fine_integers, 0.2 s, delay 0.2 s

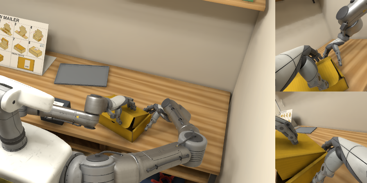R 734 -182 859, -23 60 -76, 93 36 0, 98, tips 9 -6 134, 25 109 135, 7 108 135, -12 109 131. L 653 -111 937, 22 -27 -94, -93 25 -28, 78, tips 11 -3 134, 25 -98 136, 7 -98 136, -11 -99 131. Base. Camera -418 -504 2111, 71 23 -67, 36 -93 6
73409,-18185,85942,-14216,-20751,-5195,9826,932,-611,13380,2457,10861,13539,664,10809,13540,-1167,10876,13142,65350,-11142,93690,-18390,24689,-5466,7839,1089,-334,13353,2500,-9815,13560,660,-9772,13562,-1126,-9869,13127,0,0,0

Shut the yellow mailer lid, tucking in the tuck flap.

73422,-18192,85902,-14215,-20753,-5199,9779,913,-603,13381,2522,10821,13596,658,10830,13539,-1161,10897,13139,66978,-11585,93165,-18635,24906,-5116,7710,1091,-447,13455,2503,-9802,13561,661,-9758,13560,-1126,-9855,13126,6,2,4
